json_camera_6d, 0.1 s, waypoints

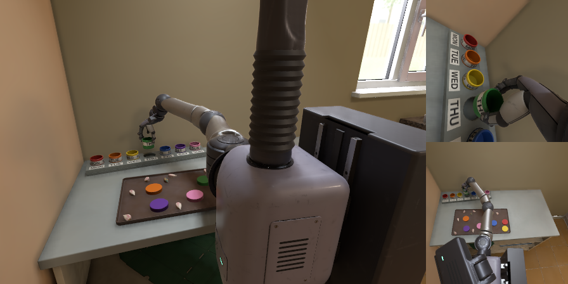R -293 -9 1064, 0 94 35, -89 -16 43, 45, tips 12 10 104, 20 68 105, 6 68 105, -8 36 47. Base. Camera 461, 0 -94 -35
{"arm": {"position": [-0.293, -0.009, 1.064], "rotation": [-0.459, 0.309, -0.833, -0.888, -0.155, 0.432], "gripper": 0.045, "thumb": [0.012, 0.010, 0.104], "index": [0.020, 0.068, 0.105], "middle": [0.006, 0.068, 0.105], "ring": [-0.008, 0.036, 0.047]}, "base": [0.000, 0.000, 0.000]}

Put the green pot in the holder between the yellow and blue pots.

{"arm": {"position": [-0.293, 0.015, 1.072], "rotation": [-0.445, 0.312, -0.839, -0.895, -0.154, 0.418], "gripper": 0.031, "thumb": [0.013, 0.022, 0.103], "index": [0.020, 0.061, 0.105], "middle": [0.005, 0.062, 0.104], "ring": [-0.008, 0.035, 0.047]}, "base": [0.000, 0.000, 0.000]}
